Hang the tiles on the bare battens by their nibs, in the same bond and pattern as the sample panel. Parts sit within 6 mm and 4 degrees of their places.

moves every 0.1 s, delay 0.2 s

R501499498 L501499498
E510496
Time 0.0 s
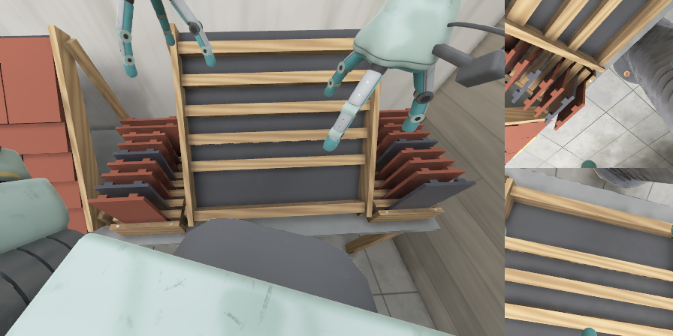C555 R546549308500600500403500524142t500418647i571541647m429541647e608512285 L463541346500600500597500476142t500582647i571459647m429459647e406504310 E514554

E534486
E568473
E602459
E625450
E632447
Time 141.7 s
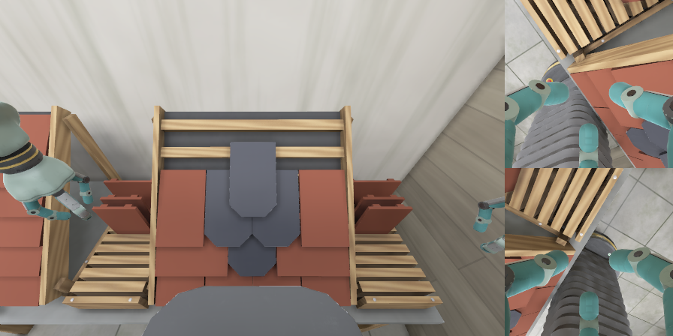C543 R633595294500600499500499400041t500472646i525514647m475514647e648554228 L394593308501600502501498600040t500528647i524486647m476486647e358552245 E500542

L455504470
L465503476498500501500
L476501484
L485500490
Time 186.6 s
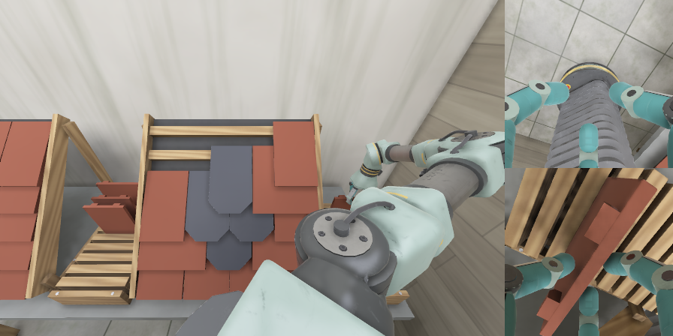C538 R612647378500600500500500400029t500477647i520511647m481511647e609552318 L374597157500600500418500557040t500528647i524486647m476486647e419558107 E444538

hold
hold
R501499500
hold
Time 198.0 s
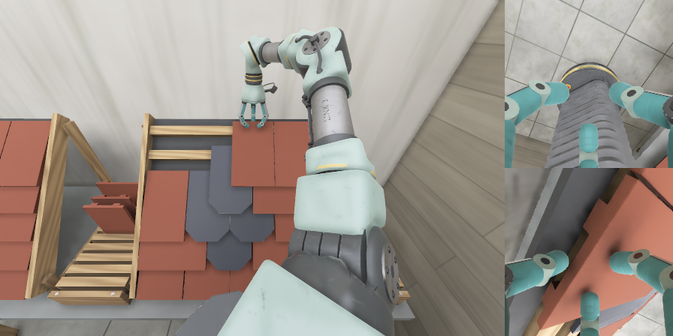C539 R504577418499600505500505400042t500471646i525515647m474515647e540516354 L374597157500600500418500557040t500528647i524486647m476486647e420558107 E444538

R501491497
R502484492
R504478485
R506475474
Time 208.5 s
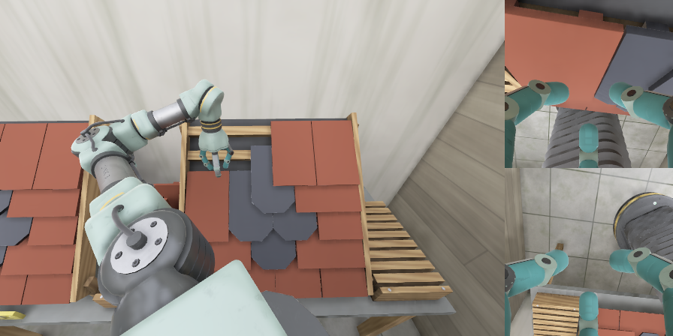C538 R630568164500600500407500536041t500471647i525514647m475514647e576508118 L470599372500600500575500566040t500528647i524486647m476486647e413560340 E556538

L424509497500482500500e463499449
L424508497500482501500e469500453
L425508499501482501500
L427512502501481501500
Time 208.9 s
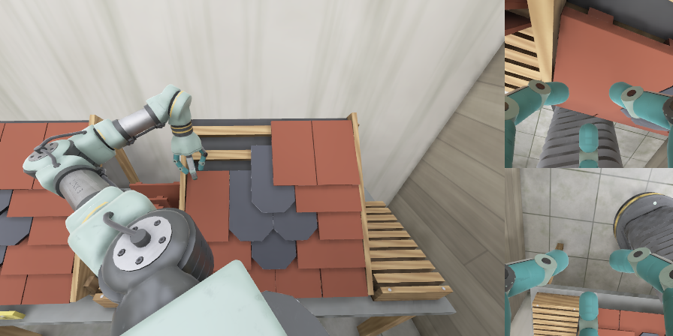C538 R630568164500600500407500536041t500471647i525514647m475514647e576508118 L445602371501600500560500580040t500528647i524486647m476486647e398561322 E556538

L430516507500481500500
L435520513500481500500
L439525520500482500500e497510492
L445531529500482501500e504515506
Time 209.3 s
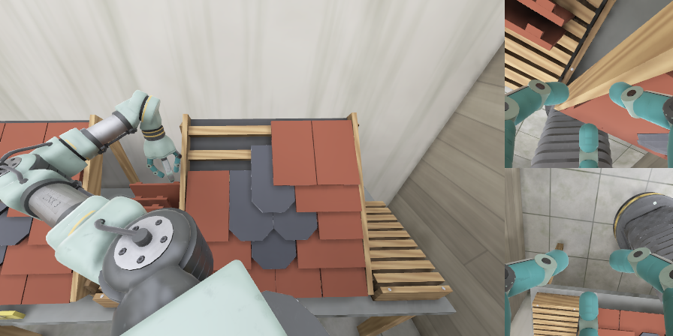C538 R630568164500600500407500536041t500471647i525514647m475514647e577508119 L423606373501600500543500591040t500528647i524486647m476486647e393562312 E556538

L450536536500482501500e510519517
L455540541500482501500
L457542542501482501500
L461542540501483501500
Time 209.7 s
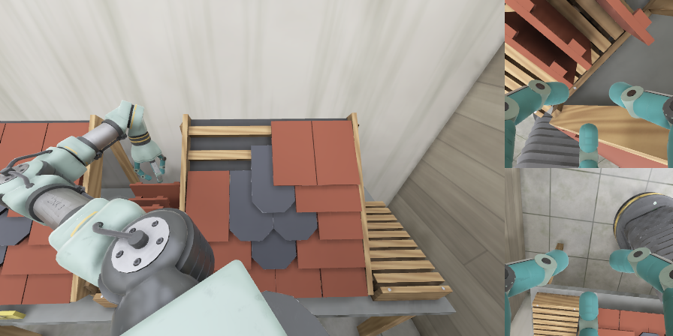C538 R630568164500600500407500536041t500471647i525514647m475514647e577508119 L407617383501600499524500597040t500528647i524486647m476486647e395567315 E556538

L465540536501483501500
L472535530501486501500
L478529524501488501500
L485521516501492501500
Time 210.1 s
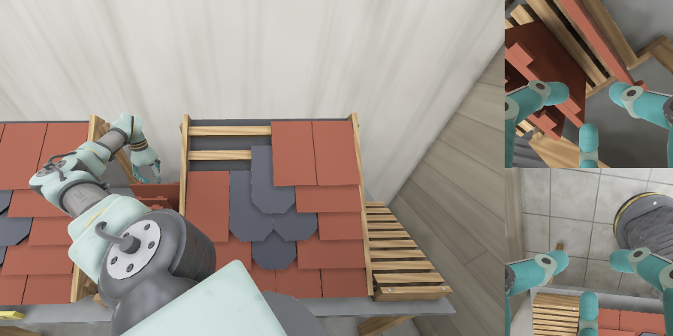C538 R630568164500600500407500536041t500471647i525514647m475514647e577508118 L395631395501600499506501600040t500528647i524486647m476486647e401572325 E556538

L491514509501494501500
hold
hold
hold
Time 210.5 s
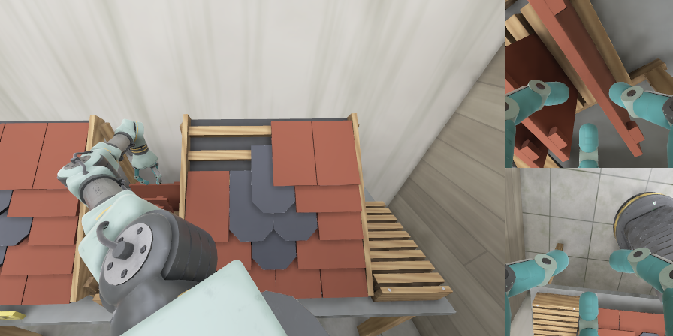C539 R630568164500600500407500536041t500471647i525514647m475514647e577508118 L392637399500600500499500600040t500528647i524486647m476486647e405573330 E556538

hold
L500499499
Le501504500
hold
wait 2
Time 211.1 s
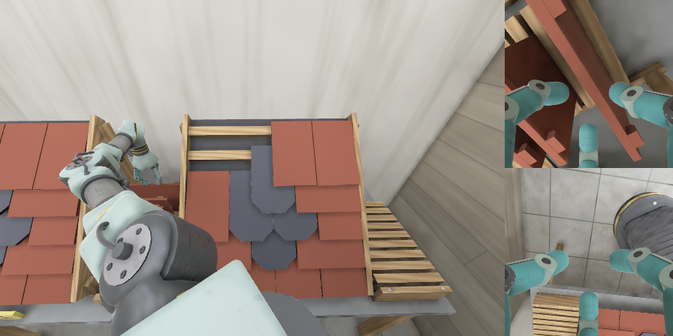C538 R630568164500600500407500536041t500471647i525514647m475514647e577508118 L392637399500600500498500600040t500528647i524486647m476486647e406574330 E556538

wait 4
L500498498
hold
hold
hold
L498500498t500496500i496502500m504502500
L498502498t500495500i496503500m504503500
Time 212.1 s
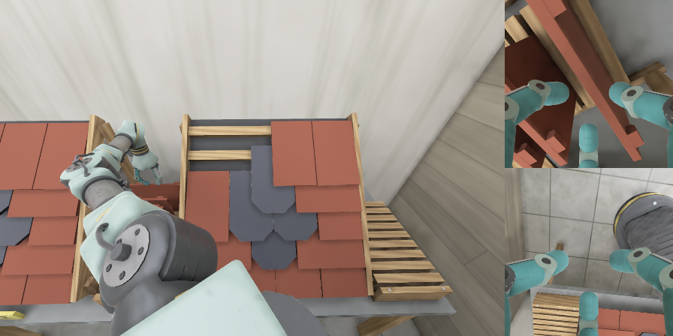C538 R630568164500600500407500536041t500471647i525514647m475514647e577508118 L392637399500600500498500600040t500528647i524486647m476486647e406574330 E556538

L498505498t500499500i499501500m501501500
L499509499t500493497i491505496m509505496
L499513499t500499500i499500500m501501500
L499516499t500494498i493504497m507504497
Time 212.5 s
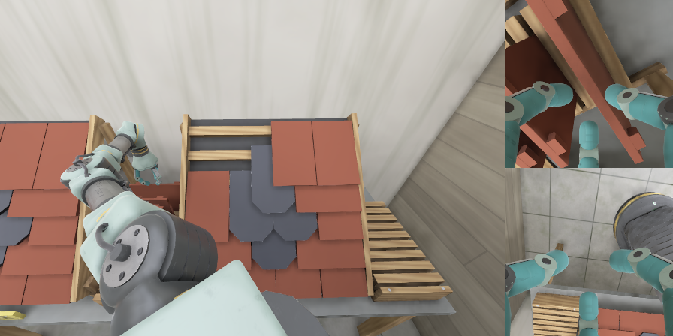C538 R630568164500600500407500536041t500471647i525514647m475514647e577508118 L391638399500600500498500600033t500525646i521488647m479488647e406575330 E556538

L499517499t500491497i488507495m512507495
L499517499t500501501i502499501m498499501
L500516498
L499515498t500507503i510495504m490495504
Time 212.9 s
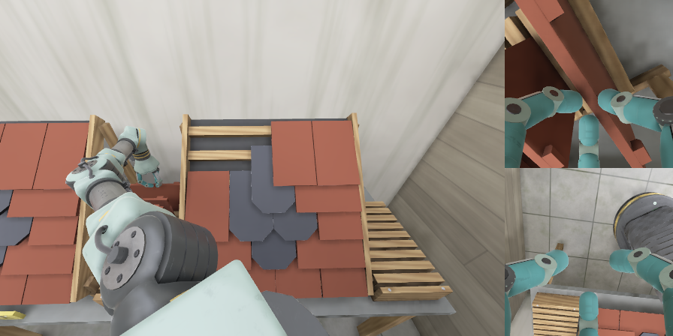C538 R630568164500600500407500536041t500471647i525514647m475514647e577508118 L391644399500600500498500600013t500517644i511493643m489493643e407577331 E556538

L500512499t500503501i505498502m495498502
L499507499t500501500i502499501m498499501
hold
hold
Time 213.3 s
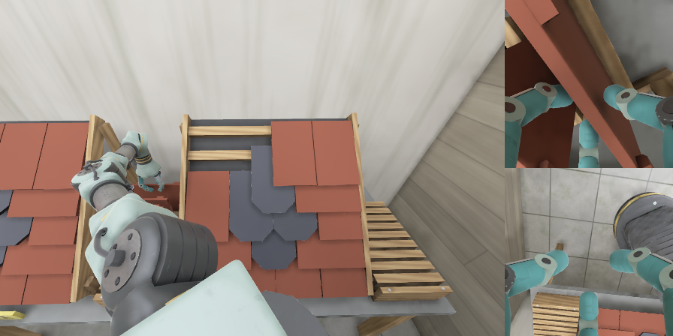C538 R630568164500600500407500536041t500471647i525514647m475514647e577508118 L391648399500600500498500600030t500523647i520489647m480489647e408579331 E556538

L500499498m501500500
hold
L500499499
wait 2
Lt500496500i496502500m504502500
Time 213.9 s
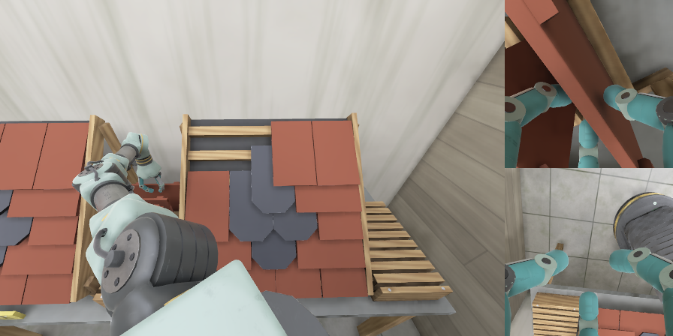C538 R630568164500600500407500536041t500471647i525514647m475514647e577508118 L391649399500600500498500600030t500523646i520488647m480489647e408580331 E556538

Lt500495500i495503500m505503500
Lt500495500i495503500
Lt500495500i495503500m505503500
Lt500495500i495503500m505503500
Lt500501500i495503500m505503500
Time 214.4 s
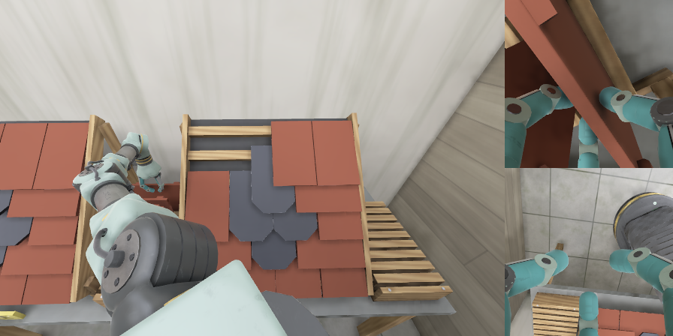C538 R630568164500600500407500536041t500471647i525514647m475514647e577508118 L391649399500600500498500600021t500519647i516491647m485491647e408580331 E556538

Li494504499m500501499
Li493504499
Li494504499
Li494504499
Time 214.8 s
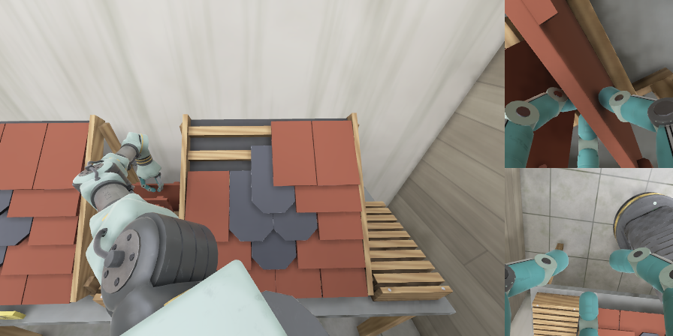C538 R630568164500600500407500536041t500471647i525514647m475514647e577508118 L391649399500600500498500600015t500519647i511493648m488493647e408580332 E556538

Lt500493497i492506495m507504497
Lt500482491i480513484m520511487
Lt500473485i471518472m529517477
Lt500472483i471519470m527517476
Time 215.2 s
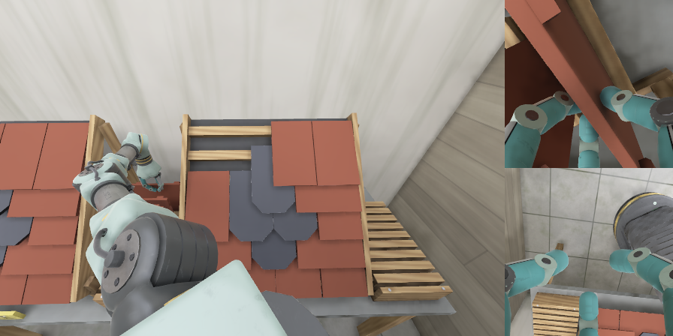C538 R630568164500600500407500536041t500471647i525514647m475514647e577508118 L391649399500600500498500600009t500519647i506495647m490494645e408580331 E556538

Li471519472
L500495498
L500492498m526517477
L500491499i472520472
L500489499
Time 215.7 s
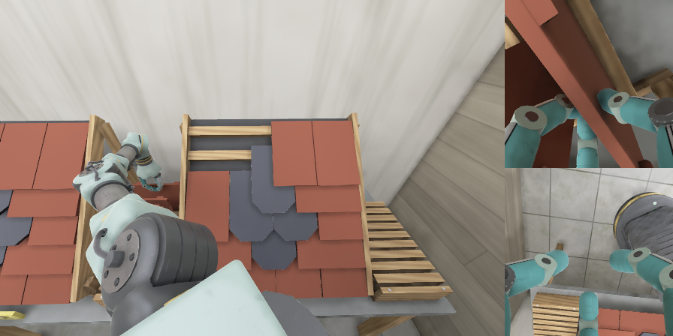C539 R630568164500600500407500536041t500471647i525514647m475514647e577508118 L391649399500600500498500600005t500517646i504495645m493495643e409580331 E556538

L500488499
L501487498
L501487498
L501487498
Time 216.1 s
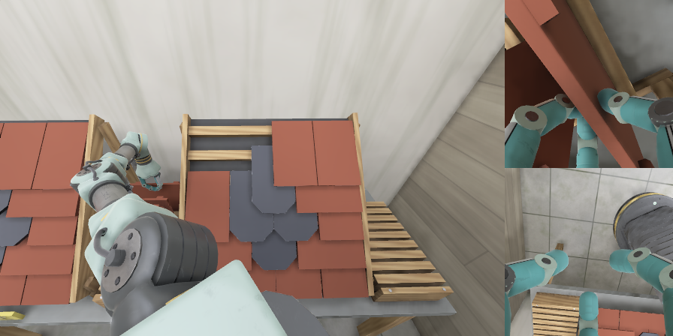C539 R631568163500600500407500536041t500471647i525514647m475514647e577508117 L391648398500600500498500600005t500517646i504495645m494495643e408579330 E556538

L501488498
L501484498
L500484498e499498501
L500485498e500500501
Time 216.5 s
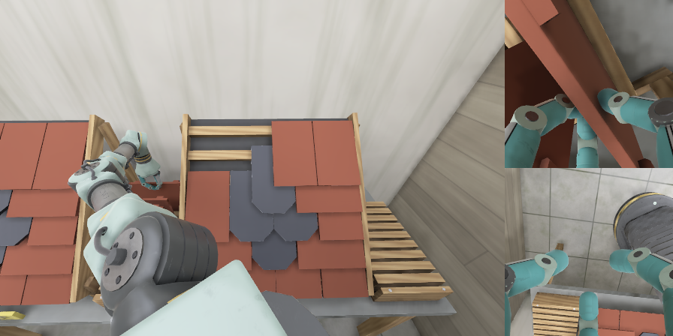C539 R631568163500600500407500536041t500471647i525514647m475514647e577508117 L391646398500600500498500600005t500517646i504495645m494495643e408578330 E556538

L500485498e500499501
L501484498e499495501
L501480498e498492501
L501476498e497489500
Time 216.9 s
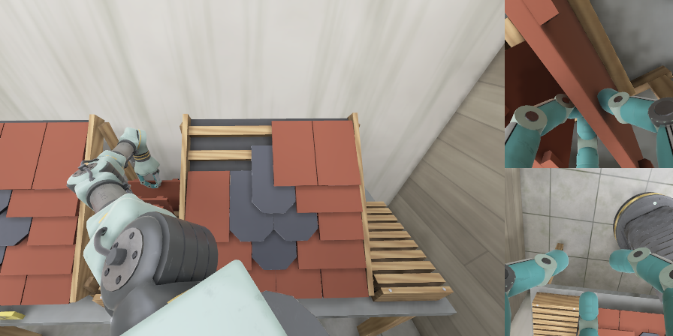C539 R631568163500600500407500536041t500471647i525514647m475514647e577508117 L391644398500600500498500600005t500517646i504495645m494495643e407578329 E556538

L500472498e497487501
L500468498e497485501
L500464498e497484502
L501461498e497483502
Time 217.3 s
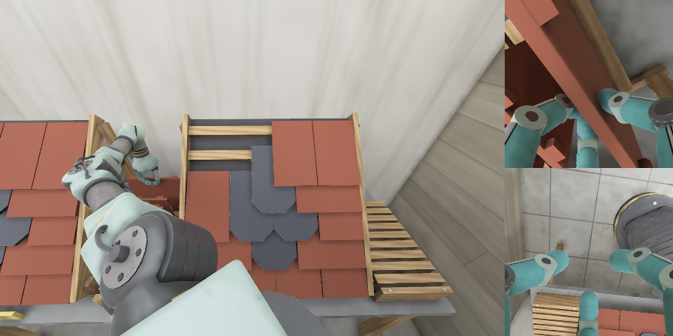C539 R631568163500600500407500536041t500471647i525514647m475514647e577508117 L391638398500600500498500600005t500517646i504495645m494495643e406575329 E556538

L501456498e497480501
L501451498e497476501
L501444497e496466501
L501440497e497460502
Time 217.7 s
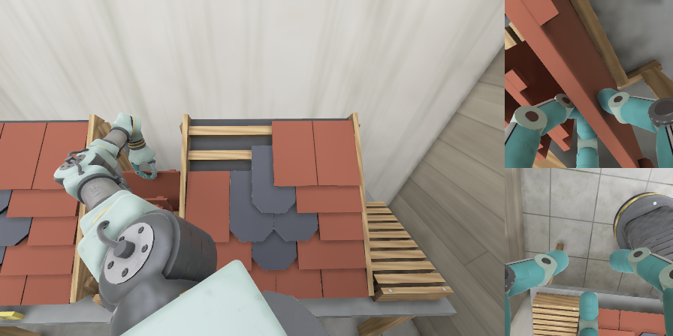C539 R631568163500600500407500536041t500471647i525514647m475514647e577508117 L391627398500600500498500600005t500517646i504495645m494495643e405570329 E556538

L501434497e499461504
Re500499500 L501430498e503462505
L500425497e506458506
L500423494
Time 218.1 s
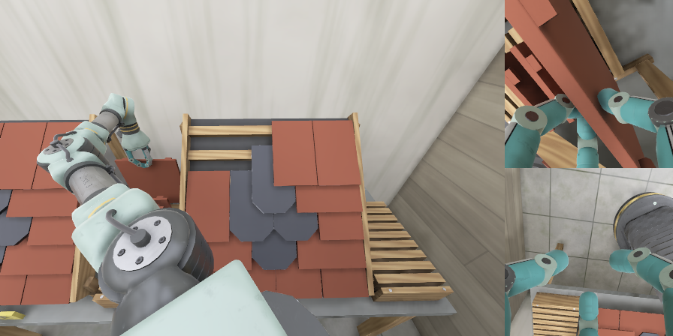C539 R631568163500600500407500536041t500471647i525514647m475514647e577508117 L391610398500600500498500600005t500517646i504495645m494495643e404559329 E556538

L501423489
L502426482500500499500e503447493
L501431473e498448483
L501437465499500500500e494452474
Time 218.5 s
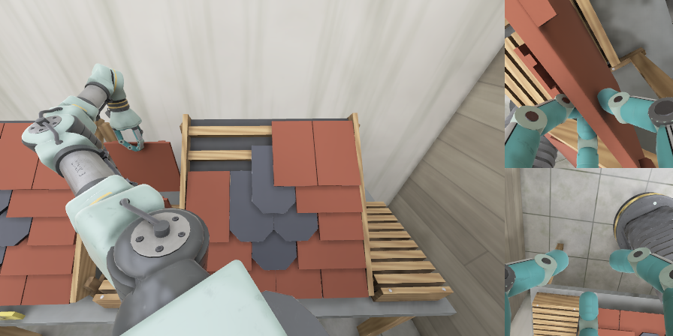C539 R631568163500600500407500536041t500471647i525514647m475514647e577509117 L391588396500600500498500600005t500517646i504495645m494495643e405545329 E556538

L502444455498500500500e488461466
L502452447e482473457
L502460439497500500500e479479449
L504467435497500499500e479482445
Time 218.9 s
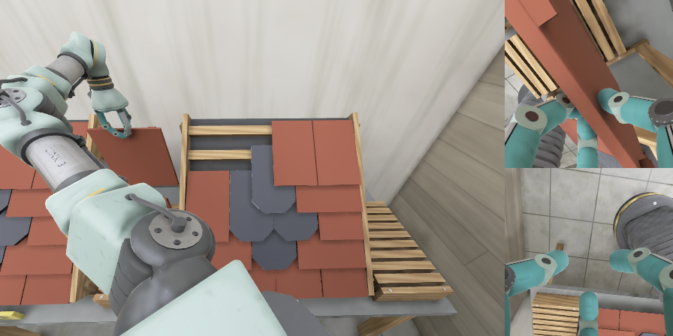C539 R631568163500600500407500536041t500471647i525514647m475514647e577508117 L392572385500600498498502600005t500517646i504495645m494495643e402532319 E556538

L509471437496500499500e484482448
L516474442496500499500e489481454
L526478453496500500500e494484465
L535481463496500500500e497488476
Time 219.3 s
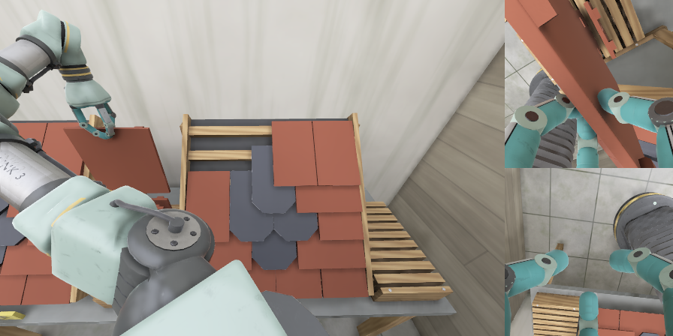C539 R631568164500600500407500536041t500471647i525514647m475514647e577508118 L393565369500600495498505600005t500517646i504495645m494495643e397529307 E556538

L545485476496500500500e500492488
L553488486496500499500e504491501
L562492496496500499500e508492515
L569495504496500499500e512493526
